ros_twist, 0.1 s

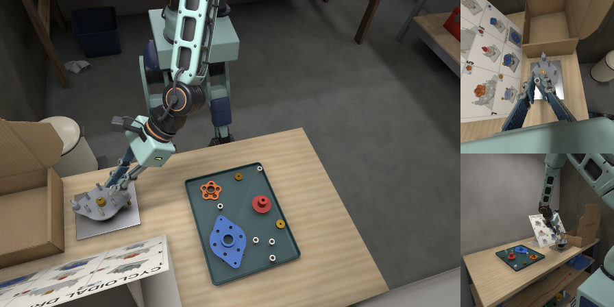R 526 -267 145, 16 -66 -74, -97 -24 0, 14. Base. Camera 905 -142 806, -51 21 -83, 27 96 8

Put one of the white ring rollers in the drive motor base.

twist: {linear: {x: -0.057, y: -0.201, z: 0.049}, angular: {x: 0.00, y: 0.00, z: 0.00}}
gripper: {position: 0.000}
cmd_vel: {linear: {x: 0.000, y: 0.000}, angular: {z: 0.00}}
